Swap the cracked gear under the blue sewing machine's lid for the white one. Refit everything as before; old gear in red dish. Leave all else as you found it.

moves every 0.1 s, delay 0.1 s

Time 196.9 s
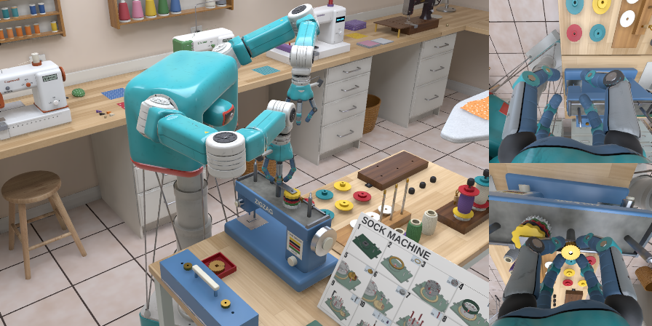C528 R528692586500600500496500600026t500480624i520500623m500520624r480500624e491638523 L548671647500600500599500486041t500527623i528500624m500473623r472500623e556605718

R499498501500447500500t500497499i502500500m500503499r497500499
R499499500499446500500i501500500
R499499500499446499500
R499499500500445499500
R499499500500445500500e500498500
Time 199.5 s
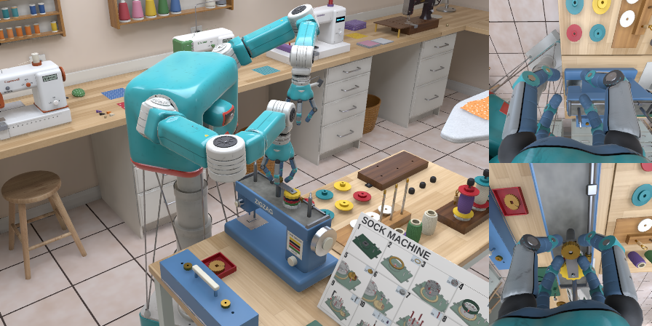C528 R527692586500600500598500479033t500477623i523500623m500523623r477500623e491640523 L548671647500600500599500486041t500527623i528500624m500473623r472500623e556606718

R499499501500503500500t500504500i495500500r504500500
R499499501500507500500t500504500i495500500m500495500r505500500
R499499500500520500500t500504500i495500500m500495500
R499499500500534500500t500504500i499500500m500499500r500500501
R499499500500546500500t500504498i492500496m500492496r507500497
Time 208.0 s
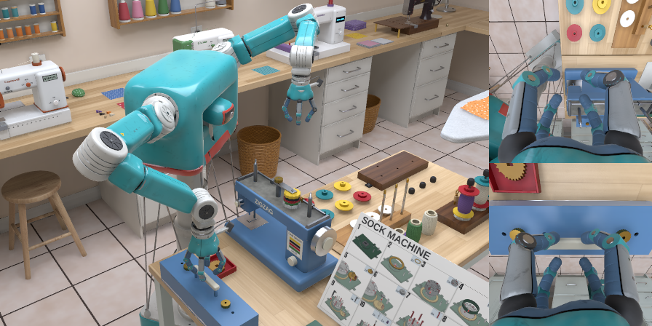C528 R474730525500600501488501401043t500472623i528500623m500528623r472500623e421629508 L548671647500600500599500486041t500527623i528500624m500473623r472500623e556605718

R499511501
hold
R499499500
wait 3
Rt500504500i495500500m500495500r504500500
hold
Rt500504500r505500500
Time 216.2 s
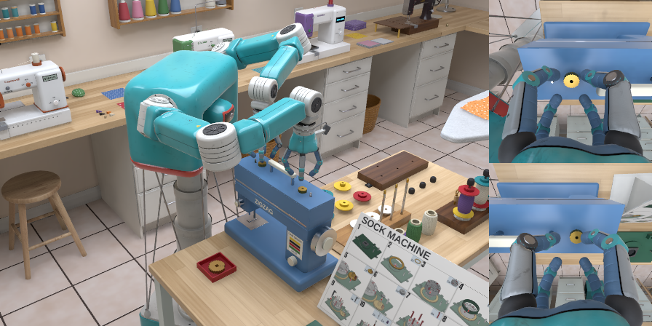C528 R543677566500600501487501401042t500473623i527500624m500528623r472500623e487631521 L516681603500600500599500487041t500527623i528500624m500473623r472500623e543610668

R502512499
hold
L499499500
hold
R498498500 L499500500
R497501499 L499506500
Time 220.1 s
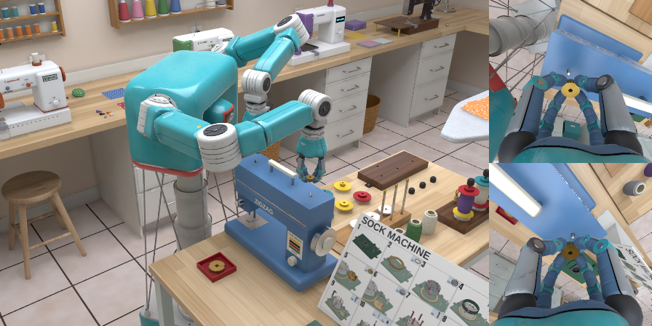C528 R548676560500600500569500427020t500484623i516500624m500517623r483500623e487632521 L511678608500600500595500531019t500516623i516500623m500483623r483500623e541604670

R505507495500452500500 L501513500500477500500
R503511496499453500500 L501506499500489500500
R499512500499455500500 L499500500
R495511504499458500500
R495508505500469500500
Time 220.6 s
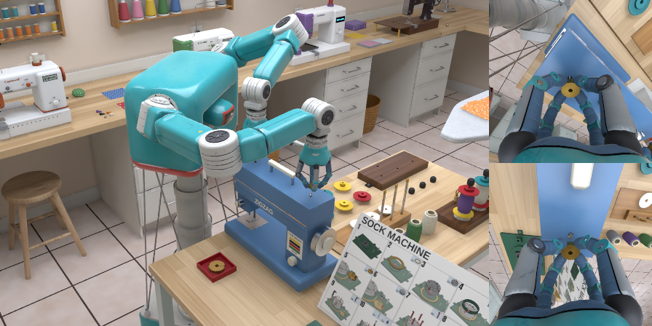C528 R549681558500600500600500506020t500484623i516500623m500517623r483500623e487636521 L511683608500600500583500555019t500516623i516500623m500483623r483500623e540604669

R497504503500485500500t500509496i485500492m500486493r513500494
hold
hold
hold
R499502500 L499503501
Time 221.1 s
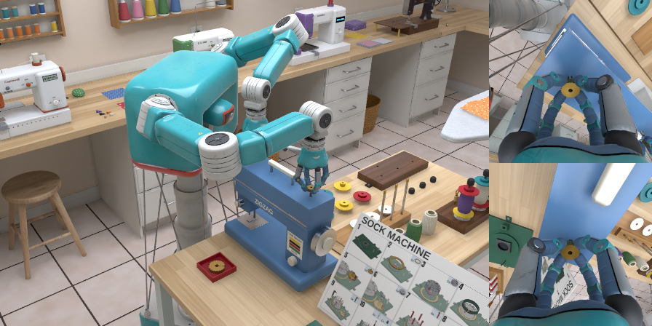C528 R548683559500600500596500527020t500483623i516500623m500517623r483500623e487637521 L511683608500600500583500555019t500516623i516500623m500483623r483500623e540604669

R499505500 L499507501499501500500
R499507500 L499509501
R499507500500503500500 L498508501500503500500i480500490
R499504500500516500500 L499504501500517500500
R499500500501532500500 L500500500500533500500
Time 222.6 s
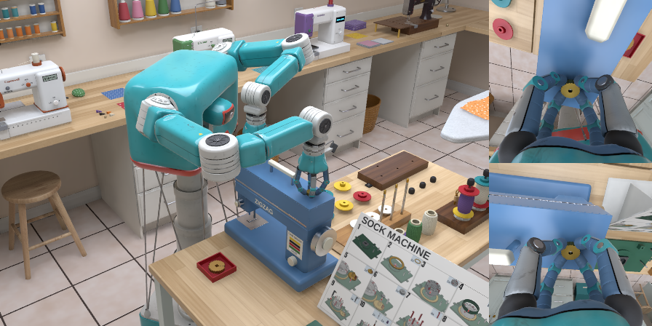C528 R548687559500600500497500400020t500484623i516500623m500517623r483500623e487638521 L511687608500600500516500401019t500516623i516500623m500483623r483500623e547618669

R499499500500555500500 L499500499500559499500
R499499500500555500500 L499500499500559499500
R499499500500555500500t500511494i482500490m501483491r516500492e499496500 L499500499501559500500e501506500
R499499500501555500500t500510495i484500492m501485493r514500493 L499500499501559500500
R499499500501555500500t500509496m501486494r513500494 L499499499500559500500
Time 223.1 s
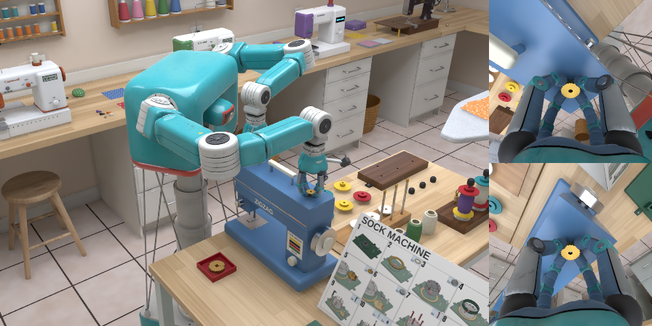C528 R548687559500600500408500462020t500484623i516500623m500517623r483500623e487637520 L511687608500600500412500452019t500516623i516500623m500483623r483500623e548623669

R499499500500555500500t500511495i483500491m501484492r515500493 L499500499500559500500
R499499501500555500500t500510495i485500492m501486493r513500493 L499500500500559500500
R499500501500555499500m501486493 L499499500500559500500
R499499501501555499500i484500492m501485493r514500493 L499500500500559500500
R499499501501555500500t500512494i482500491m501483492r516500492 L499500500500560499500
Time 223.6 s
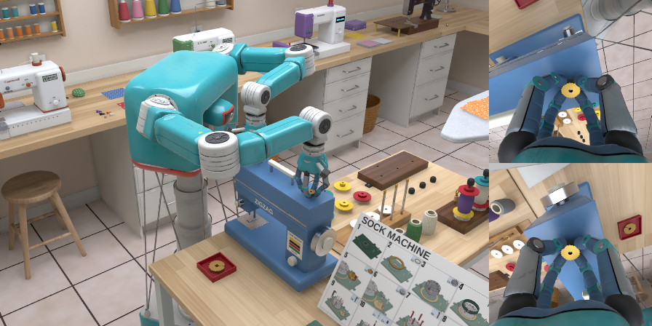C528 R548687559500600500420501560020t500483623i516500623m500517623r483500623e487637520 L511687608499600500418500557019t500516623i516500623m500483623r483500623e549627669

R499499501501555500500t500513493i480500489m501481490r518500490 L499500500500560499500
R499499501501555500500t500514493i479500489m501480490r519500490 L499500500500559500500
R499499500501555500500m501481490 L499500500500559500500
R499499500501556500500m501481490 L499499500500555499500
R499499501500555500500t500512494i483500491m501483492r516500492 L499499500500534499500
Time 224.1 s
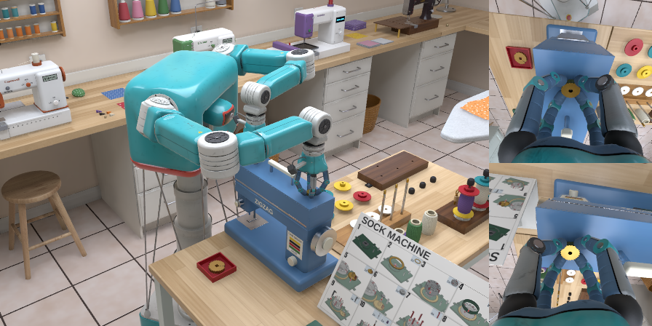C528 R548687559500600500510500599020t500484623i516500623m500517623r483500623e486636520 L511687609500600500514501599019t500516623i516500623m500483623r483500623e550631669

R499499501500551500500t500509496i485500493m501486494r513500494e501496501 L499500500500513500500
R499499500500532500500m501486494
R499499500500512500500t500510495i484500492m501485493r515500493
Ri485500493m501485493r514500493
Rm501485493
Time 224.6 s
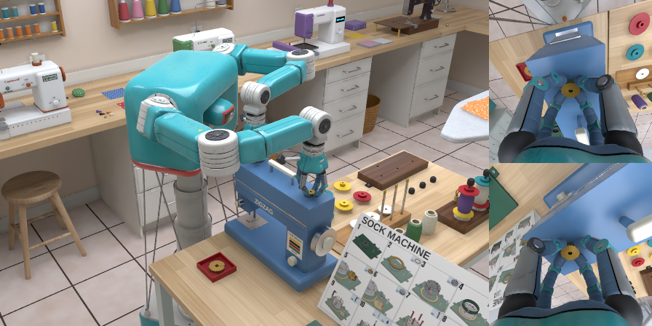C528 R548687559500600500565500576020t500484623i516500623m500517623r482500623e487635520 L511687609500600499535501594019t500516623i516500623m500483623r483500623e550631669

Rt500507497i489500495m501489495r511500495 Lt500490495i485500493m500515493r515500493
R499499500500499500500t500502499i496500499m500496499r504500499 L499500500500498500500t500497499i495500498m500505498r505500498
R499500500500496500500t500499500i501500500m500501500r499500500 L499500500500496500500t500501500i501500500m500499500r499500500
R499500500500487500500t500498500i502500500m500502500r498500500 L499500500500487500500t500502500i502500500m500498500r498500500
R499500500500476500500t500497500i503500500m500503500r497500500 L499500500500476500500t500503500i503500500m500497500r497500500
R500499500500462500500t500496500i504500500m500504500r496500500 L499499500500462500500t500504500i504500500m500496500r496500500
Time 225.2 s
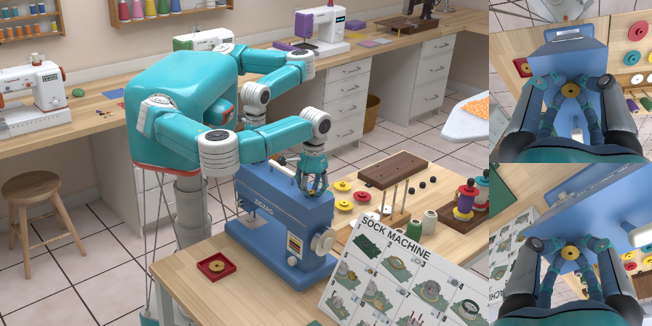C528 R548687559500600500554500584024t500481623i518500624m500519624r480500623e487635520 L511687609500600500521500598024t500519623i518500624m500481623r481500624e550631669

R500498501500450500500t500496500i505500499m500504499r496500500 L499497500500450500500t500505500i506500500m500496500r496500500
R499498501499445499500r498500500 L499497500500445500500t500503500i504500500
R498499500499444499500 L500498500499445500500r499500500
R499499500499444500500 L500499501499445500500
R500498500499443500500 L499499501500445500500
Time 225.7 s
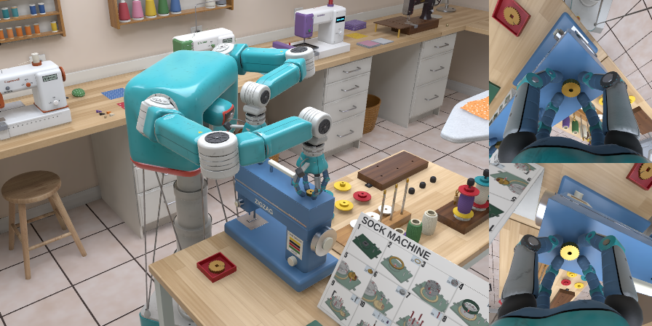C528 R548688559500600500462500592033t500477623i523500623m500523623r477500623e486636520 L511687608500600500433500574033t500523623i523500624m500477623r477500624e549629669

R500498501500443500500 L499499500500445501500
R499498500500444500500 L499499500499445500500
R499498500499443500500 L500499501499444500500
R499498500499443500500 L499499501500444500500
R499499501499443500500 L499499500500444500500
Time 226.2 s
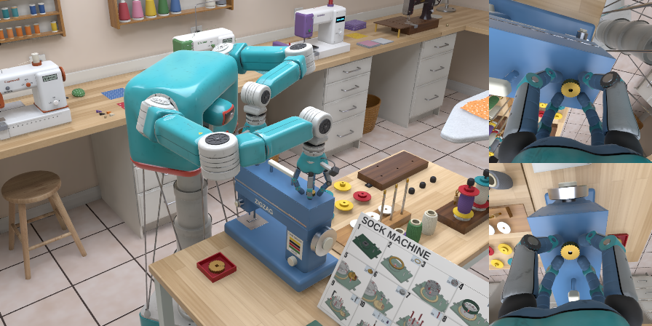C528 R548687559500600500401500511033t500477623i523500623m500524623r477500623e487637520 L511687609500600500402500480033t500523623i523500624m500477623r477500624e549626670

R499499500500444500500 L499498500500445500500
R499499500500444500500 L499498500499445500500e498490501
R499498500500443500500 L499499500499445500500
R499498501499443500500 L499499501500444500500
R499499500499444500500 L500499501500444500500
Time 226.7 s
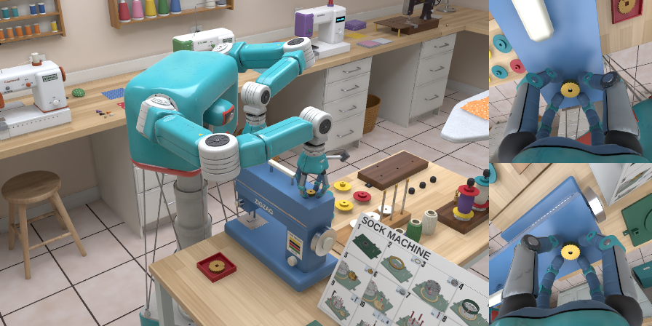C528 R548687559500600500442500418033t500477623i523500623m500524623r477500623e487638520 L511687608500600500468500405033t500523623i523500624m500477623r477500624e548621669

R499499500500444500500 L500498500499445500500
R499498500500443500500 L499498500499445500500
R499498501500443500500 L499499501500445500500
R499499501499444500500e500497500 L499499501500445500500e494486499
R499499500499444500500 L500499500500444500500
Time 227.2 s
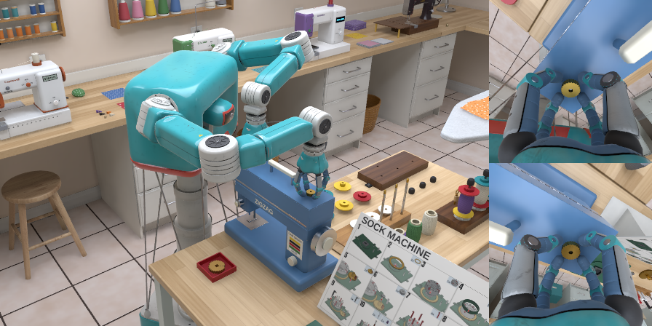C528 R548687559500600500544500410033t500477623i523500623m500524623r477500623e487639520 L511687609500600500566500425033t500523623i523500624m500477623r477500624e546616669

R499498500500443500500 L499498500499444500500
R499498500500443500500 L499498500499445500500
R499498501499444500500 L499499500500446500500
R499499501499444500500 L499499501500445501500
R499499500500447500500 L499499501500448500500
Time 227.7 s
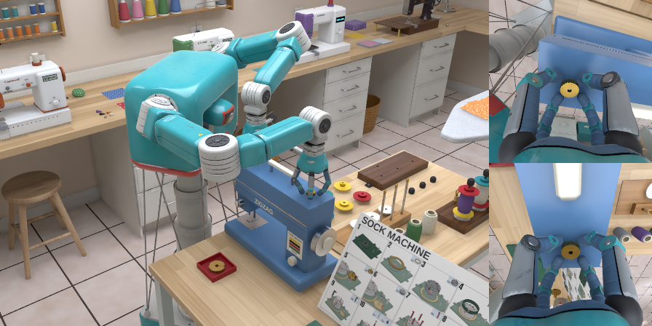C528 R548687559500600500599500484033t500477623i523500623m500524623r477500623e487638520 L511687608500600500600500509033t500523623i523500624m500477623r477500624e542609669

R499499500500467500500 L499498500500468500500
R499498500500489500500 L499498500500489500500
R499498501500498500500
hold
Rt500504500i496500500m500496500r504500500 Lt500496500i494500500m500504500r505500500
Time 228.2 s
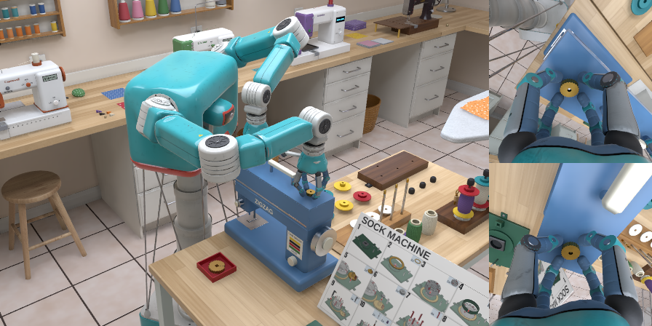C528 R548687559500600500594500534033t500477623i523500623m500524623r477500623e487639520 L511687609500600500583500556033t500523623i523500624m500477623r477500624e540605668

R500499500500501500500t500505500r505500500 L498499500t500495500m500505500r506500500
R501499500500502500500t500505500i496500500m500495500r505500500 L498499500500501500500t500495500i493500499m500505500r506500499
R500498501500503500500t500505500i495500500m500495500r506500500 L499499500500503500500t500495500i493500499m500505500r506500499
R499498501500507500500t500501500m500495500r506500500 L499499500500507500500t500495500i498500499m500505500r504500500
R499499501500520499500t500500499i495500500m500495500r501500499 L499499500500520500500t500497498i494500497m500505498r505500498
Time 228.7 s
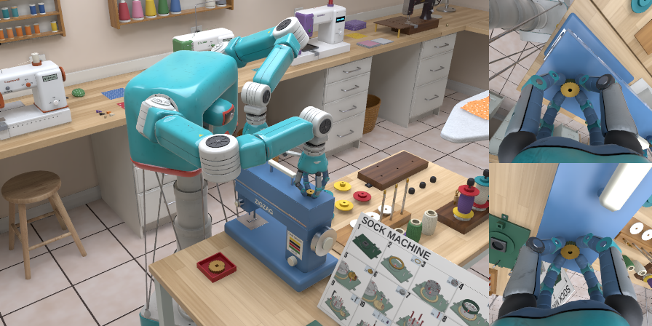C528 R548687559500600500595500530023t500482624i519500623m500518623r482500624e487639521 L511687609500600500585500553023t500518624i518500624m500481624r482500624e540606668

R499499501500533500500t500504499i497500499m500497499r505500498 L499499500500534500500t500492496i486500493m500512494r512500494
R499499500500544500500t500510496i490500495m500490495r513500494 L499499500500546500500t500488493i480500490m500518490r518500490
R499499500501552500500t500514494i484500491m500484491r520500490 L499499500500554500500t500491495i484500492m500514493r514500493
R499499501501555500500t500511495i487500493m500487493r516500492 L499499500500558500500
R499498501500555500500 L499498500500559499500i485500493
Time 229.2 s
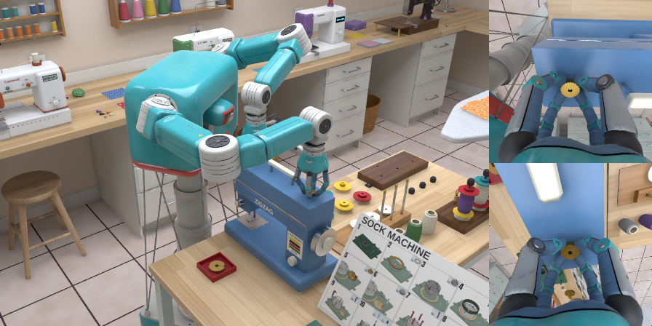C528 R548687559500600500590500457020t500483623i516500623m500516623r483500624e487639520 L511687608499600500598501478020t500517623i517500623m500483623r483500623e543611669

R499498501500555500500 L499498500500559499500
R499498501501555499500 L499498500500559500500
R499498501501556499500t500511495m500486493r517500492 L499498500500559500500
R499498501500555500500t500512494i485500492m500484491r519500490 L499498500500558500500
R499498501500555500500t500514493i483500491m500482490r520500489e500496500 L499498500500558500500t500490495i483500491m500515492r515500492e502506500
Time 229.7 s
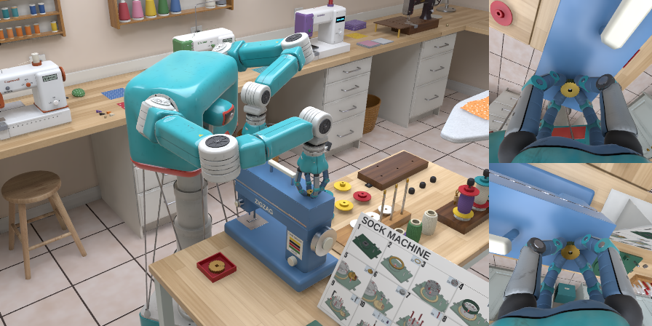C528 R548687559500600500508500400020t500483623i517500623m500517623r483500623e487639520 L511687608500600500523500403020t500517622i517500623m500483623r483500623e547618669

R500498501501556500500i482500490m500481489r521500488 L500498500500559500500t500492496i485500492m500514493r513500493
R499498501501555499500 L500498500500559499500t500490496i483500492m500516492r516500492
R500498501500555499500 L499498500500559499500t500489495i482500491m500517491r518500491
R500498501500556500500 L499498500500559500500t500488494i480500489m500519489r520500489
R500498501501555500500 L500498500500558500500
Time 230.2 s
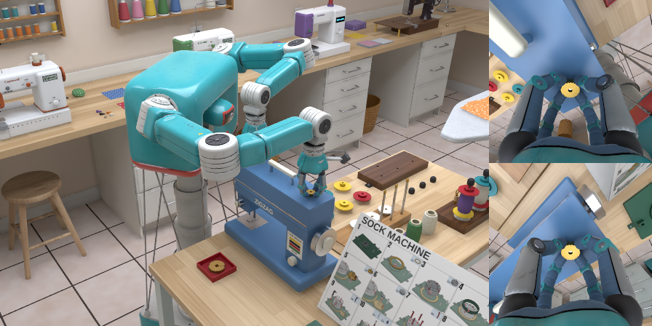C528 R548687559500600500418500442020t500484623i517500623m500517623r483500623e487638520 L511687608500600500423500436020t500516623i517500623m500483623r483500623e548622669

R500498501501555500500 L500498500500558500500
R500498501500555500500 L500498500500559499500
R500498501500555500500 L500498500500559499500
R500498501500556499500 L500498500500559500500
R500498501500556499500 L500498500501558500500
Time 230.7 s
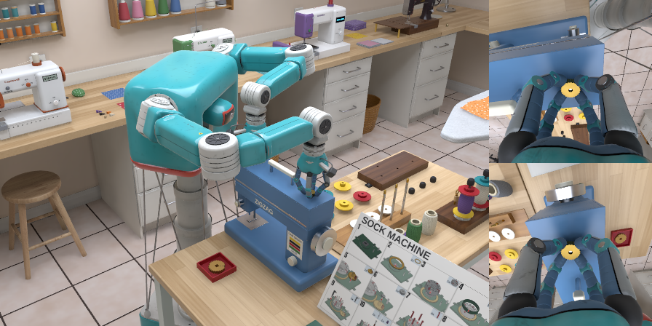C528 R548687559500600500409500541020t500483623i517500623m500516622r484500623e487637521 L511687609500600500408500539020t500517623i516500623m500483623r483500623e549627669

R500498501501555500500e500495500 L500498500500559499500e500504499
R500498501501555500500 L499498500500559499500
R500498501500555500500 L500498500500558500500
R500498501500555500500 L500498500501558500500t500489494i483500491m500515492r517500491
R500498501501555500500 L499498500500555499500t500488494i481500490m500517491r519500490
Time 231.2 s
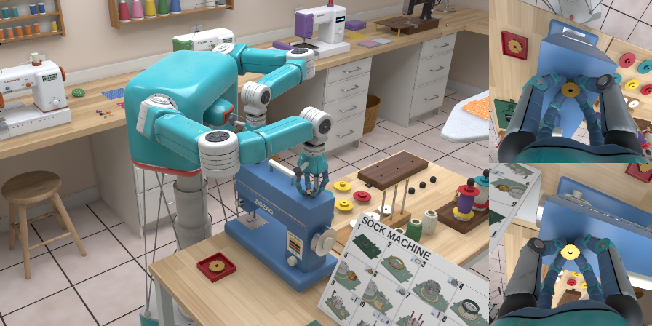C528 R548687559500600500490500599020t500483623i517500623m500516622r484500623e487636520 L511687609499600500493500600020t500517623i517500623m500483622r483500623e550630669

R500498501501555500500 L499498500500534500500t500487493i480500489m500518490r519500489
R500498501500552500500 L499498500500512500500
R500498501500532500500
R499498501500511499500t500514492m500482490r520499489
hold
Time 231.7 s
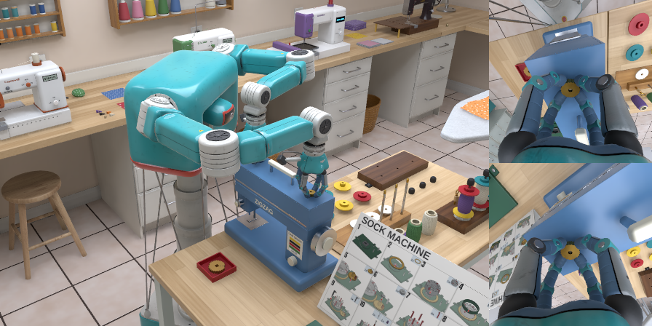C528 R548687559500600500565500576020t500483623i517500623m500516622r484500623e487635521 L511687609500600500534500594020t500517623i517500623m500483622r483500623e550631669

hold
R500498501500499500500t500511495i486499493m500486493r516499492 L499498500500499500500t500490495i485500492m500514493r515500492
R500498500500496500500t500504499i495500498m500495498r506500498 L499498500500496500500t500497499i495500498m500505498r505500498
R500498500500487500500t500499500i501500500m500501500r499500500 L499498500499487500500t500501500i501500500m500499500r499500500
R499498500500476500500t500498500i502500500m500502500r498500500 L499498500499476500500t500502500i502500500m500498500r498500500
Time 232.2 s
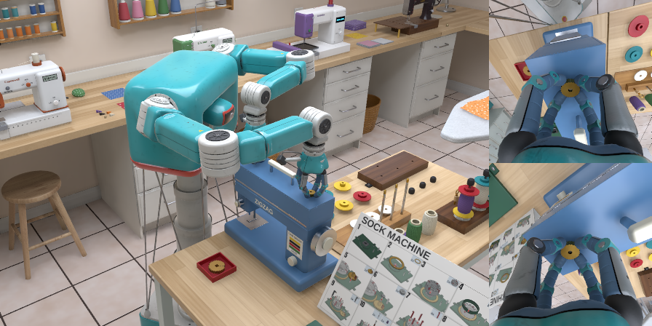C528 R548687559500600500561500579021t500482624i517500623m500517623r483500624e487635521 L511687609500600500530500596021t500517623i517500623m500483623r483500623e550631669

R499499500500463500500t500497500i503500500m500503500r497500500 L499498500500462500500t500503500i503500500m500497500r497500500
R499499500500451500500t500497500i503500500m500504500r496500500 L499499500500451500500t500503500i503500500m500496500r496500500
R499499500499446500500t500496499i504500500m500505500r495500499 L499499500500447500500t500503500i503500500m500497500r497500500
R499499501499445500500t500498499m500503500r497500499 L500499501500446500500i503500500
R499498501499446500500i502500500r498500500 L500499501499446500500m500499500r499500500
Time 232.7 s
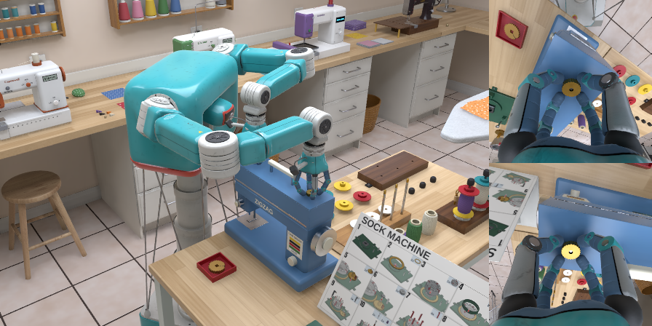C528 R549687559500600500484500599031t500477623i522500623m500522623r478500623e487636520 L511687608500600500451500587030t500522623i522500623m500478623r478500623e549629669

R499498500500445500500 L499499501499445500500t500501500m500499500r499500500
R499499500500445500500 L499498500500445500500r499500500
R499499500499446500500m500501500 L499498500500445500500m500499500r499500500
R499498500499445500500 L499499501499445500500
R499498501499445500500 L499499501499446500500
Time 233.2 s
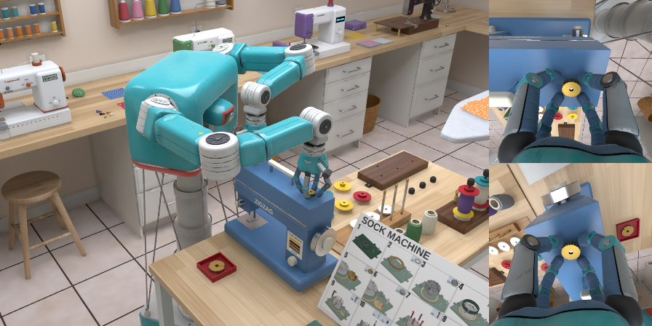C528 R548687559500600500407500537032t500477623i523500623m500523623r477500623e487637521 L511687608500600500400500502032t500523623i523500623m500477623r477500623e549626669

R499499500500445500500 L499499500499446501500
R499499500500445500500 L499499500500445500500
R499498500500446500500 L499499501500445500500
R499498501499446500500 L499499501499446500500
R499499500499445500500 L499498501499446500500
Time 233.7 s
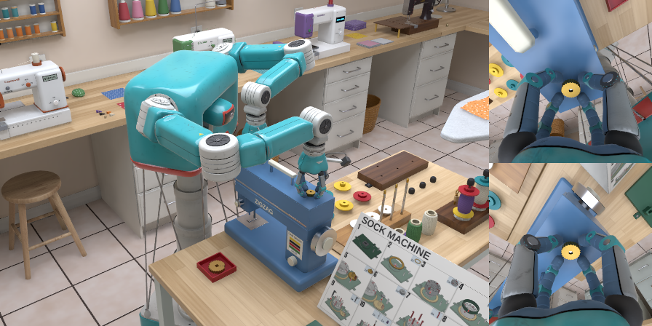C528 R548687559500600500421500439033t500477623i523500623m500523623r477500623e487638521 L511687609500600500446500416032t500523623i523500623m500477623r477500623e548623669

R499499500500445500500 L499498500500445500500
R499499500500445500500 L500499500500445500500
R499498500500445500500 L500499500500445500500e496488500
R499498501500445500500 L499499501499446500500
R499498501500445500500 L499498500499446500500
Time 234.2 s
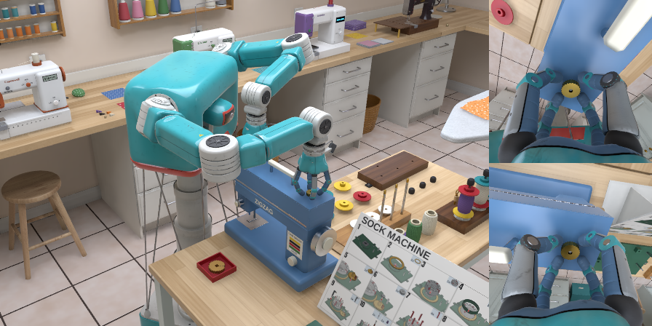C528 R549687559500600500512500401033t500477623i523500623m500523623r477500623e487639521 L512687609500600500545500411032t500523623i523500623m500477623r477500623e547618669

R499499500499446500500e500498500 L499499500500446500500
R499499500499446500500 L499499500500445500500
R499498500500445500500 L499499501500445500500
R499499500500445500500 L499498501499445500500
R499499500500445500500 L499499500499446500500
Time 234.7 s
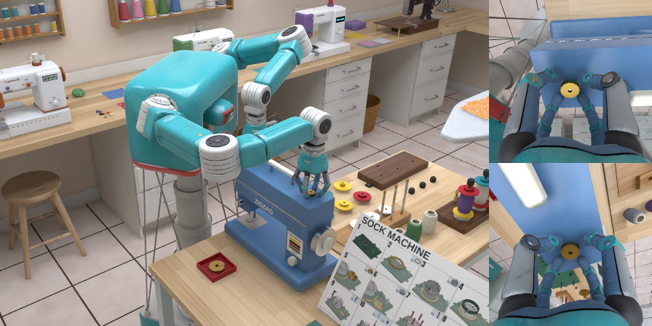C528 R548687559500600500591500460033t500477623i523500623m500523623r477500623e487638520 L511687609500600500600500493032t500523623i523500623m500477623r477500623e544612669

R499498501499449500500 L499499500500450500500
R499498501499468500500 L500499500500468500500
hold
R499499500500498500500 L499499501500498500500
hold
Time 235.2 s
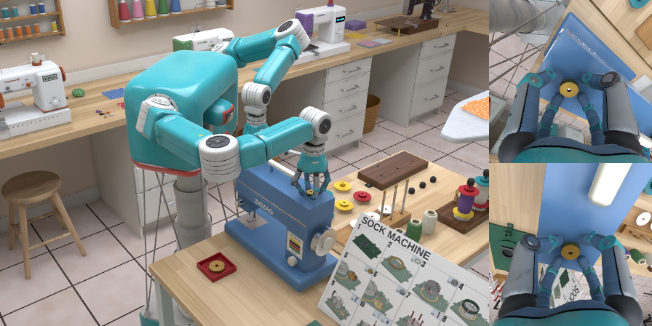C528 R548687559500600500598500518033t500477623i523500623m500523623r477500623e487639521 L512687608500600500587500550032t500523623i523500623m500477623r477500623e541607668

R499498500
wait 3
R500498500
hold
hold
R499499501
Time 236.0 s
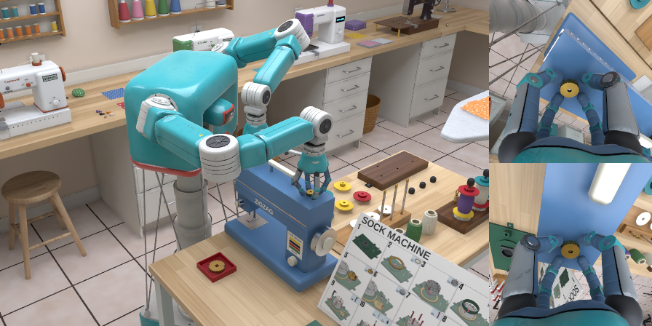C528 R549687559500600500598500518033t500477623i523500623m500523623r477500623e487639521 L511687609500600500587500550032t500523623i523500623m500477623r477500623e541607668

hold
Rt500504500i495500500m500496500r506500500 Lt500495500i494500500m500504500r505500500
R499499501500501500500 L499498500500501500500
R499499501500503500500t500504500i495500500m500496500 L498498500500503500500t500495500i494500500m500504500r505500500
R499499500500504499500t500504500i495500500m500496500r506500499 L498499500500504500500t500495500i494500499m500505500r505500500
R499498500500512499500t500499500i495500500m500496500r501500499 L499499500500512500500t500495500i499500499r505500500
R499498500501527500500t500499500i499500500m500496500 L499499500500527500500t500499500i497500499m500501500r501500500
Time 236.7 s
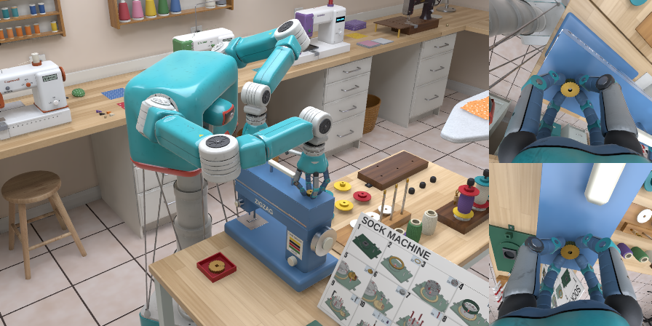C528 R548687559500600500599500515025t500481623i518500623m500519623r481500624e487639520 L511687608500600500588500547023t500518624i518500624m500481623r482500623e541607668

R499499501501541500500t500503499i496500498m500497499r505500498 L499499500500541500500t500494497i490500496m500507497r508500496
R499499500500551500500t500509497i488500494m500490495r513500495 L499499500500551500500t500490494i483500492m500514493r514500492
R499499500500556500500t500513494i482500490m500484491r520500491 L499499500500556500500m500514493r514500492
R499498500501558500500 L499499500500558500500
R499498501501558500500 L499498500500558499500
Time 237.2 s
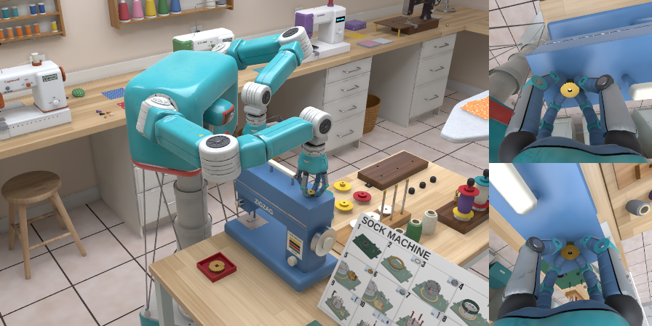C528 R548687559500600500573500432020t500483623i516500623m500517622r483500623e487639521 L511687608499600500592501460020t500516623i517500623m500482623r484500623e545613669

R499498501500558500500i483500491m500484492e499496500 L499498500500558499500r513500494e502506500
R499498501500558499500i482500491r519500490 L499498501500558500500
R499498501501558499500 L499498501500558500500
R499498501501558500500t500512494i481500490m500482491r520500489 L499498500500558499500
R499498501501558500500m500482490 L499498500500558499500
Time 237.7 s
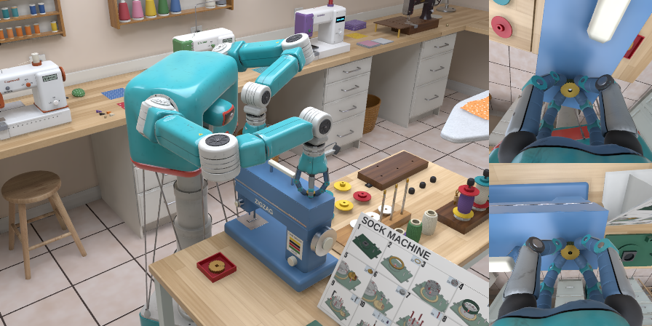C528 R548687559500600500474500404020t500483622i516500623m500517622r483500623e487638520 L511687608500600500507500400020t500516623i517500623m500482623r483500623e547618669

R499498501500558500500 L499498501500558500500
R499498501500558500500 L500498501501557500500t500490495i483500492m500515492r516500492
R499498501500558500500 L500498500500558500500t500491496i485500493m500513493r514500493
R499498501500558499500 L500498500500558500500t500490495i484500492m500514493r515500493
R499498501500558499500 L500498500500558499500t500489494i483500491m500516492r517500491
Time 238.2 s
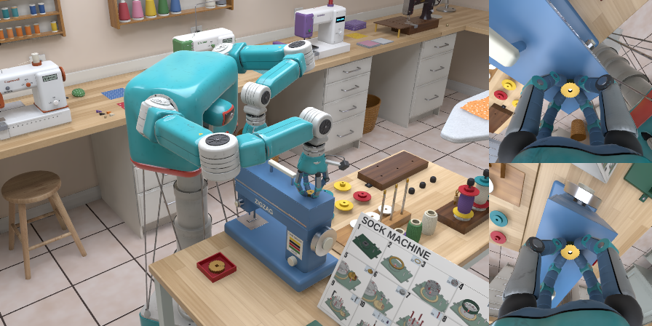C528 R548687559500600500402500479020t500483622i516500623m500516622r483500623e487638520 L511687608499600500415499448020t500516623i517500623m500483622r483500623e548624669

R499498501501558500500 L500498500500558499500t500487494i481500490m500517491r519500490
R500498501501558500500 L500498500500558500500t500487493i480500489m500518490r520500489
R500498501501558500500i481501489m500483491r520501489e501495501 L500498500500558500500
R500498501500558500500 L500498500500559499500
R500498501500558500500 L500498500500558499500
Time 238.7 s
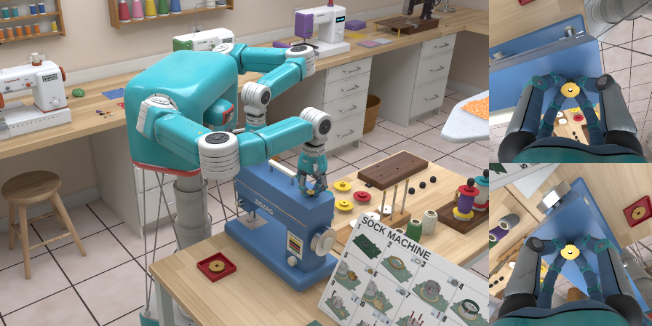C528 R548688559500600500429500570020t500483622i516500623m500516622r483500623e487637520 L511688609499600500409500542020t500516623i516500623m500483622r483500623e549628670

R500498501500558500500i481501490r520501489 L500498500501558500500
R500498501501558499500i481501489r521501488 L500498499500558500500
R500498501501558499500i481501489m501483491r521501488 L499498499500558500500
R500498501501558500500i481501489m501483491r521501488 L499498500500558499500
R500498500500545500500i481501489m501483491r521501488 L499498500500545499500
